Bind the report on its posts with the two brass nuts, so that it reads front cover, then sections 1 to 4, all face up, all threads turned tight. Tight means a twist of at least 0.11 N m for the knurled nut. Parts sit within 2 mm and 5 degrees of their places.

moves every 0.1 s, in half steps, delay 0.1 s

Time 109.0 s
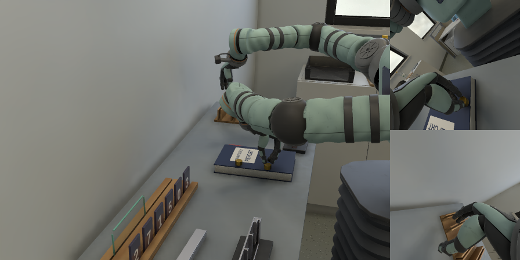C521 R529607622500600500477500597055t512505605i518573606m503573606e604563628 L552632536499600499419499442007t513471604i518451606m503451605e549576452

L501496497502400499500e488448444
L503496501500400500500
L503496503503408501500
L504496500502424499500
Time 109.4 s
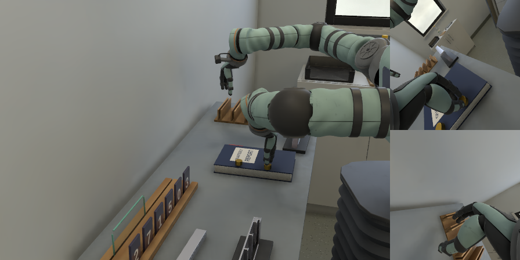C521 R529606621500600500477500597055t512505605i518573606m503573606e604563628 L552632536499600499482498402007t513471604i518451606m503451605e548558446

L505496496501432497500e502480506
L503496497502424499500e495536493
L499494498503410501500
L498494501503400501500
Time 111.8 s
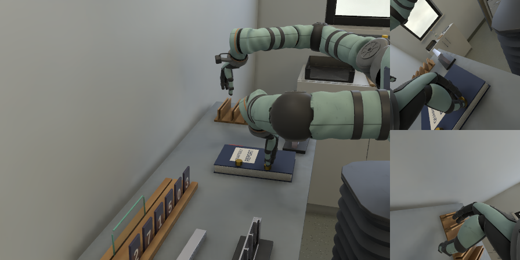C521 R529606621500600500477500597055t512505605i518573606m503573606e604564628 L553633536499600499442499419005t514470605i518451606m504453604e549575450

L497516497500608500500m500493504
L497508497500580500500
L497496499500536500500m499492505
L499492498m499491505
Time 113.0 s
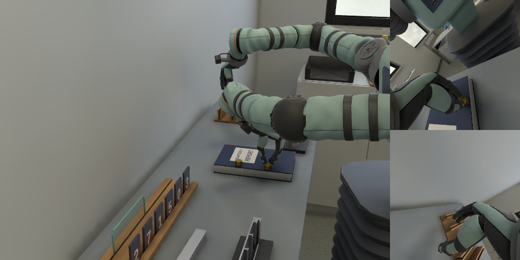C521 R529607622500600500477500597055t512505605i518573606m503573606e604563628 L552632536500600500407500464007t513471605i518451606m503449606e551576459

L503496497502390499500e479474413
L504494498502394499500
L504496500502408499500
L503496501503424501500e501410502
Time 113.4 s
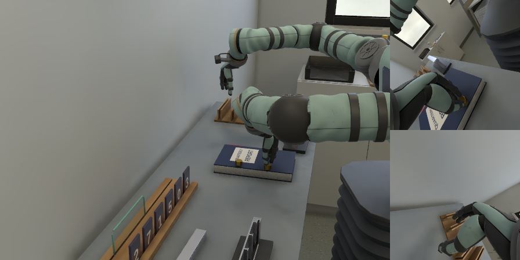C521 R529606621500600500477500597055t512505605i518573606m503573606e604563628 L553632535500600499460499408007t513471605i518451606m503450605e548565445

L501496502503430501500
L504496498502434499500e515418531
L507496497501440497500e500498500
L504498498502440499500e489558483
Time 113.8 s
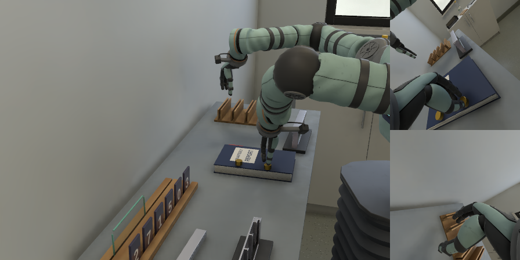C521 R529607622500600500477500597055t512505605i518573606m503573606e604563628 L553631536500600499511499401007t513471605i518451606m503450605e549551449

L497498499500432500500e491560495
L497498499500412500500
L503502501503410501500
L503508503501446502500
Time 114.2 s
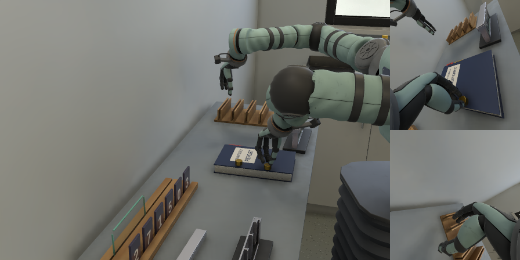C521 R529607621500600500477500597055t512505605i518573606m503573606e604563628 L552632535501600500564499423007t513471605i518451606m503450605e549560452

L504514500501490502500
L502512495500530500500
L501514493499560498500m500501500
L502514495497582499500e496494469
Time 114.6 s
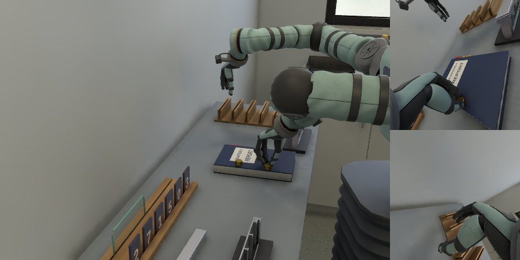C521 R530606621500600500477500597055t512505605i518573606m503573606e604563628 L553633536500600500563500422006t513469604i518451606m503450605e548561450

L502514495498590501500m501502500e500470485
L500514496500580500500e504466505
L498514496502566499500t500503501m501503499e502490510
L497514499500564500500i499500499e493554483
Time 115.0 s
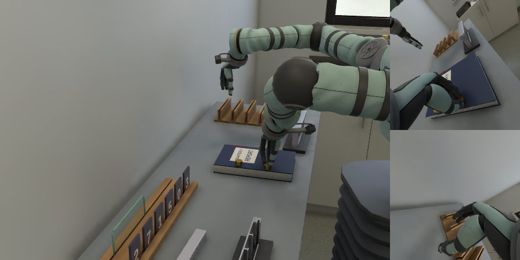C521 R529607621500600500477500597055t512505605i518573606m503573606e604564628 L553633536500600499506499400006t513469604i518451606m503449606e549553449

L497514497500578500500i499500499m500503499
L498514496501592497500t500502501
L500514496501600497500t499503501m500503499
L501514497502602499500
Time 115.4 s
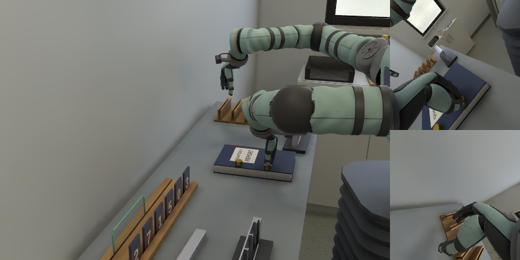C521 R529607621500600500477500597055t512505605i518573606m503573606e604564628 L553633535499600499447498415006t514469604i517450605m503450605e549573449

L501514497502600499500
L501512497501592497500t498504501m500504499
L502500499501558497500
L502490499502520499500
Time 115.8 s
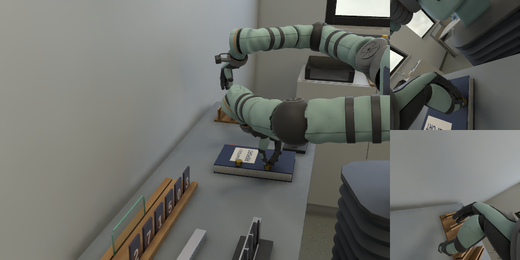C521 R529607622500600500477500597055t512505605i518573606m503573606e604564628 L553633535500600499405499469007t514470604i517451605m503451605e553578464

L501490497t498503501e503506501
L501492497t499501500
Lt500498500i501500501m500499501
Lm500498501
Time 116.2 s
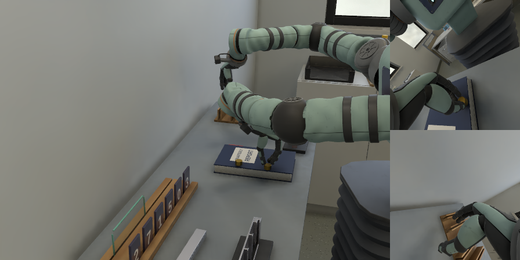C521 R529607621500600500477500597055t512505605i518573606m503573606e604563628 L552632535500600500404500473008t512473605i517451605m503453605e553578464

hold
hold
L501496497500454500500m500499500
L501496497500408500500
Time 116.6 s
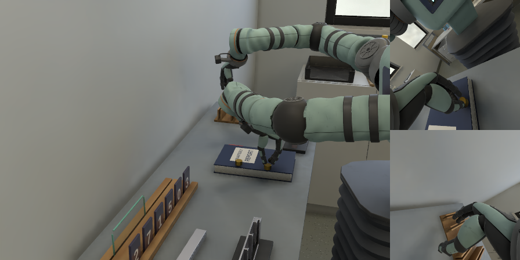C521 R529607622500600500477500597055t512505605i518573606m503573606e604563628 L553632536500600499405500467007t512471605i518451606m503451606e552578460

L503496497503394501500
L503496497503394501500e483464427
L503496501502400499500
L503496501502408499500
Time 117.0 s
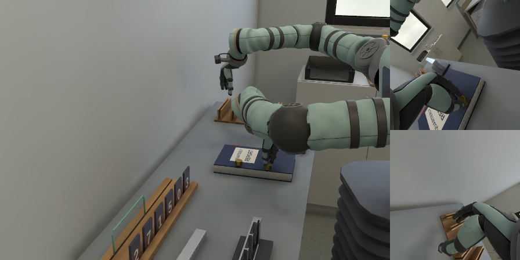C521 R529606621500600500477500597055t512505605i518573606m503573606e604563628 L552632535499600499457498410007t512471605i518451606m503451606e548570444

L504496500502414499500
L506496498502418499500e501474502
L504496498502416499500
L499496498502406499500
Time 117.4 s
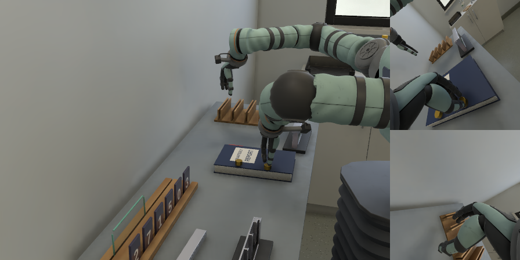C521 R529607622500600500477500597055t512505605i518573606m503573606e604563628 L553632536500600499521499402007t512471605i518451606m503451606e548562445

L498496501503396501500
L501496502501392502500
L503496501501392502500
L500498500499392503500
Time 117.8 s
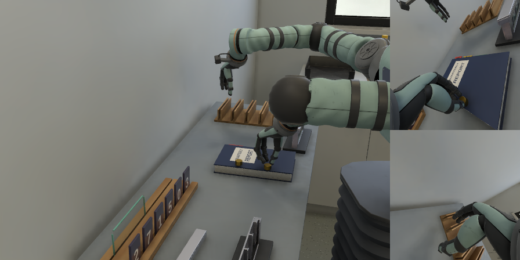C521 R529607621500600500477500597055t512505605i518573606m503573606e604563628 L553632536501600501584499446007t512471605i518451606m503451606e550562458

L499502498498400501500
L501508497498438501500
L503514497498482501500
L503512497498524501500
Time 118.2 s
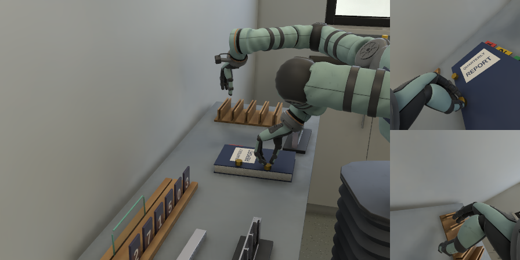C521 R529607622500600500477500597055t512505605i518573606m503573606e604563628 L552633536500600501600500501007t512471605i518451606m503451605e554559470

L505514496499554498500t500500499
L505514496499576498500e475534435
L505514496497592499500m500499502e477530423
L505514496497598499500e481526419
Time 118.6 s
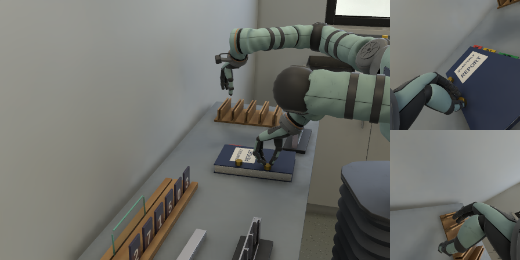C521 R529607621500600500477500597055t512505605i518573606m503573606e604564628 L552633536499600500590501457007t513471604i518451606m503452604e550564457

L504512494499598498500t500499500m500498503e487518427
L503514492499598498500m500497503e492502445
L503514492499598498500e497484471
L501514493499590498500m500497504e500476494
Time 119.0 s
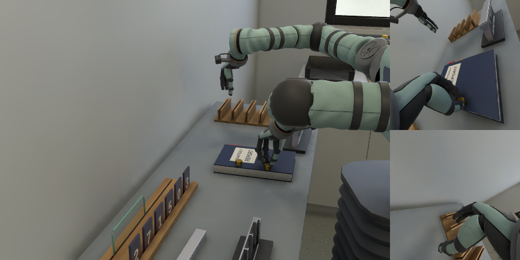C521 R529607621500600500477500597055t512505605i518573606m503573606e604563628 L553633536500600500537500407007t513471604i518451606m503452604e548561446

L500514496500580500500e499508498
L498514496498578501500m500497504e498568490
L498516494500588500500t499498500m500495504e502600499
L500516494501598497500
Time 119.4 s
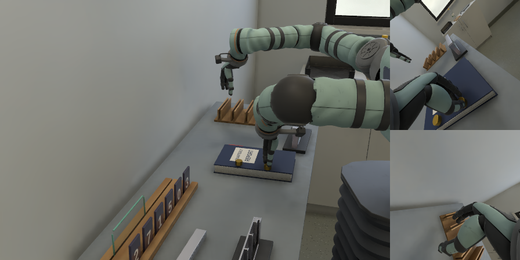C521 R530607621500600500477500597055t512505605i518573606m503573606e604564628 L553633536499600499474499403006t514471604i518451606m504453604e548570445

L498516494499600498500m500494505
L498516496500600500500t498499501m500493505
L498516496500600500500t497499501
L498510496500580500500t497499500
